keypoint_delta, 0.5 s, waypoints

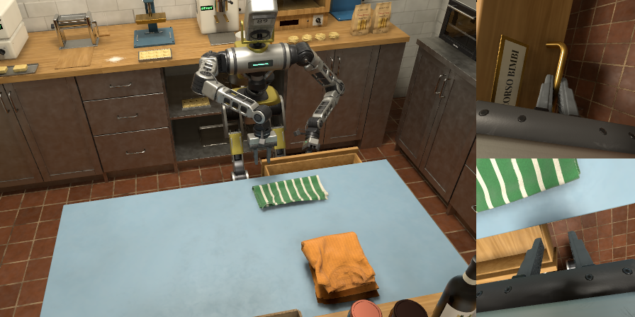R 73 1039 1305, 1 99 -10, -98 0 -18, 40. L 295 1238 1518, -25 64 -73, -13 72 68, 10. Base. Camera 1932, -2 62 79, 100 2 0

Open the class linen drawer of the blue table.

R500500499500500503500500503 L498501512498496499497503505 B500500500
